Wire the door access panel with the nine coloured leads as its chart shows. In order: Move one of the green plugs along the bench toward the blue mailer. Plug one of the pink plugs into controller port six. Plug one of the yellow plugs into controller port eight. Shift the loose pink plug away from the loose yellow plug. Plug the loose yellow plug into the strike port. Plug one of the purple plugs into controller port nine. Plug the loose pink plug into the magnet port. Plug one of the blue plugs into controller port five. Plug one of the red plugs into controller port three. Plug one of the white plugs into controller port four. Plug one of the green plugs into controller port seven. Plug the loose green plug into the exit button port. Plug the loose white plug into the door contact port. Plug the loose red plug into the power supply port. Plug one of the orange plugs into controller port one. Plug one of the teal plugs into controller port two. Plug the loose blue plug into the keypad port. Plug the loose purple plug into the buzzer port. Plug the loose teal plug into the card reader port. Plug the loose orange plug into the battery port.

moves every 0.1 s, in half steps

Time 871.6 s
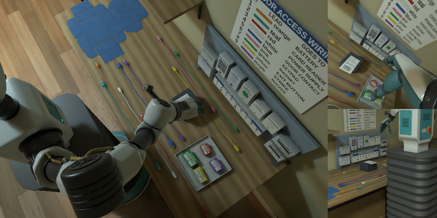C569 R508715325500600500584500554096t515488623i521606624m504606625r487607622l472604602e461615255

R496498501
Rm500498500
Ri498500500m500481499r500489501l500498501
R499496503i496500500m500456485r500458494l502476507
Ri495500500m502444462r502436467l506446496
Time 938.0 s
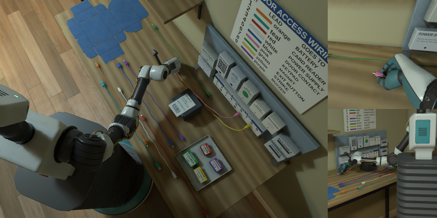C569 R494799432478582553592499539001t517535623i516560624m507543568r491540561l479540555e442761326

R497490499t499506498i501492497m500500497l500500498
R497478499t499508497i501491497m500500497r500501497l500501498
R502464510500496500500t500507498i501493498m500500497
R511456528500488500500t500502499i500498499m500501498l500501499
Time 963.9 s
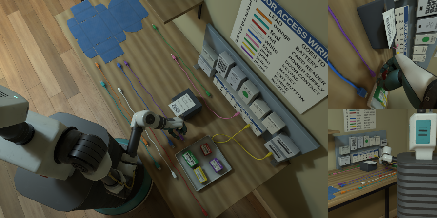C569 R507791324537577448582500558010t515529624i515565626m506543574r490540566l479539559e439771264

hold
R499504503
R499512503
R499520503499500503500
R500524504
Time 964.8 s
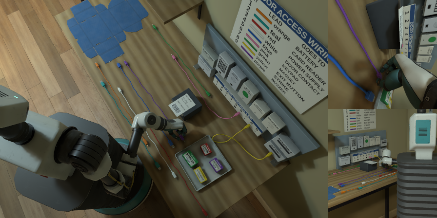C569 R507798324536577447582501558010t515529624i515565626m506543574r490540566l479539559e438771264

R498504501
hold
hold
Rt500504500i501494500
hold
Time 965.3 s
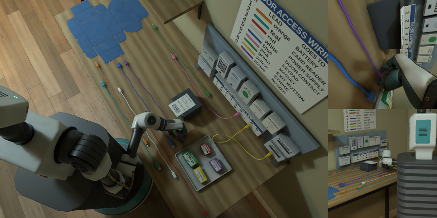C569 R507798324537577447582500558009t515530624i515565626m506543574r490540566l479539559e438771264

Rt500504500i501493499
Rt500504500i501492499
Rt500504500i501493499
R498500501t500501500i501496500
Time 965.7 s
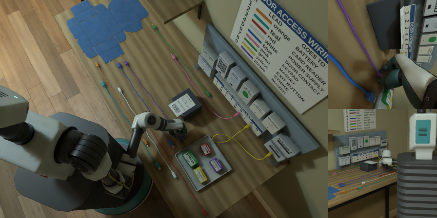C569 R507798325537577448582500558003t515534624i516559626m506543574r490540566l479539559e438771264

Rt500505498i501494497m500500499
Rt501511496i502487495m500500497r500500497l500500497
Rt501517494i503482493l501500497
Ri503483494m500500497r500500497
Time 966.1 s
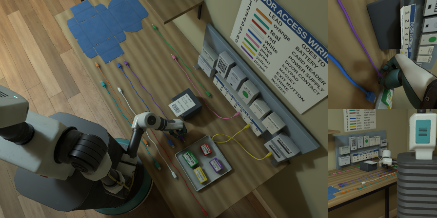C569 R507798324537577447582500558001t515535624i516558625m507544572r490540564l479539557e438771264

Rm500500497r500500497l501501498
Rt502515495m500500497r500500497l501501498
Rm500500497l500500498
Rm500500497r500500497l500500498
hold
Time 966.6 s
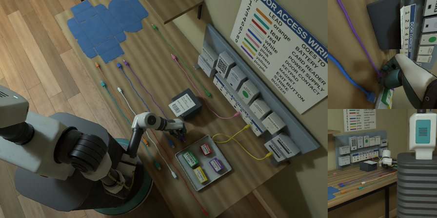C569 R507798325537577447582500558001t515535624i516558625m507544567r490540559l479540554e438771264

Rt502517494i503482493m500500497r500501497l500501498
R498488501t503525490i505474488m500500497l500501498
R498472501t503526489i505474487m500500497
R502448499i505475488m500501498r499501499
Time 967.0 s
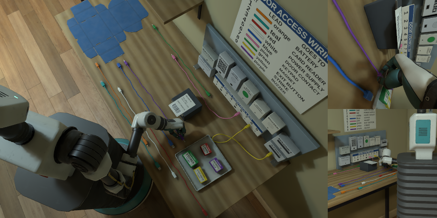C569 R507795324536577447582501558000t515535624i516557625m507544564r490541557l478541552e439771264

R505430496t502517494i503483493m500501498l500501499
R507412491t502512496i502488496r500501499
R509400490r500501499
R501394502r500502499
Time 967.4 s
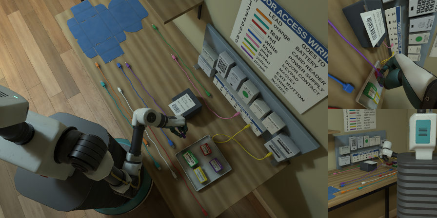C569 R509778322537577448582500558001t515535624i516558626m507545563r490542556l478542551e447770264

R489394521
R479406534
R476420537
R480440531
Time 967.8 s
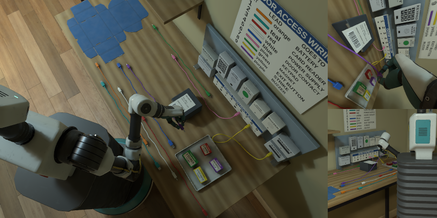C569 R506760328536577448582501558001t515535624i516558626m507545563r490543556l478542551e448772282

R485456523
R492474512
hold
hold
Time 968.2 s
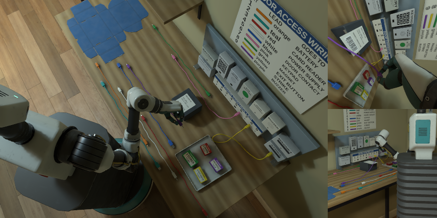C569 R504756330536577447582501558001t515535624i516558626m507545563r490543556l478542551e446772291

hold
hold
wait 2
R499498503
R500498504
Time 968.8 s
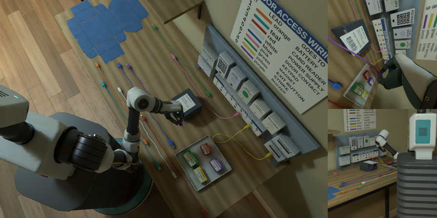C569 R504756331536577447582501558001t515535624i516558626m507545563r490543556l478542551e446772291

hold
hold
hold
B500499498
B499496487
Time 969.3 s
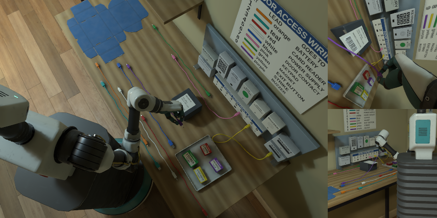C569 R505756330536577447582501557001t515535624i516558626m507545563r490543556l478542551e446772292

B498491469
Rt503512496 B496486451
R500498496 B495482439
B495481435
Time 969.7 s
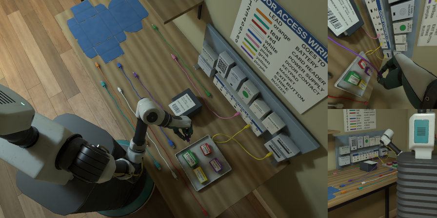C569 R514756309528577442590501544001t517535624i516558626m507545563r490543556l478542551e450772281

B495482436
B495484443
B496487455
B498492472
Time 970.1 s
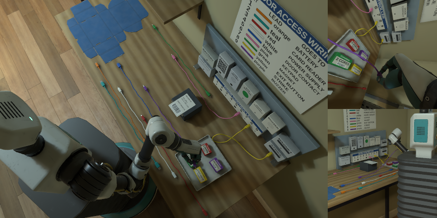C569 R519756285519577439595501530001t517535624i516558626m507545563r490543556l478542551e451772267

hold
hold
hold
hold
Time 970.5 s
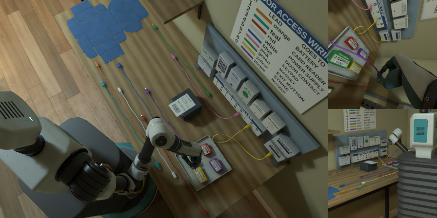C569 R519756284518577439596501530001t517535624i516558626m507545563r490543556l478542551e451772265

hold
hold
hold
hold
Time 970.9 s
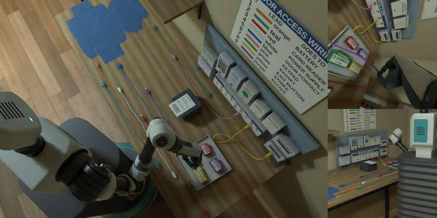C569 R520756284518577439596501530001t517535624i516558626m507545563r490543556l478542551e452772265

hold
R499500503
R498510501e504512494
R498528501t501512496i502486495e505530496
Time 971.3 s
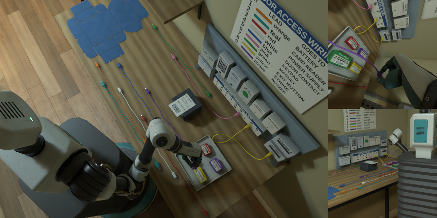C569 R520758284518577439596501530001t517535624i516558626m507545563r490543556l478542551e451773264

R498546501e502548495
R498554501e502552493
R499552503e502550493
R499546503e505548496
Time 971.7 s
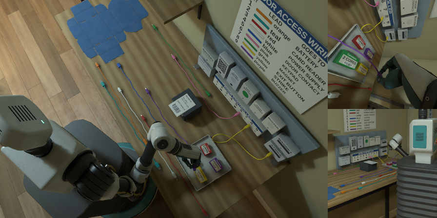C569 R520770284518577439596501530001t517535624i517558626m507545563r490543556l478542551e451783263

R498540501e508546499
R498536501e510546498
R496532501e514546503
R496516501e516534507
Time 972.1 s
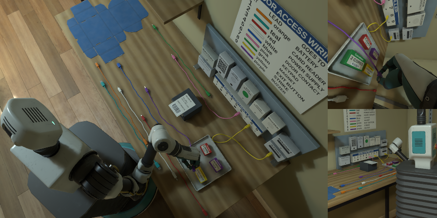C569 R519777284518577439595501530001t517535624i517558626m507545563r490543556l478542551e452792264

hold
hold
R498496501
hold
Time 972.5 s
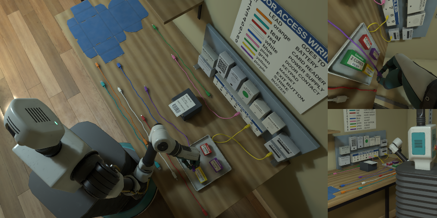C569 R520777284518577439596501530001t517535624i517558626m507545563r490543556l478542551e453794265

hold
hold
hold
R510500503499492498500
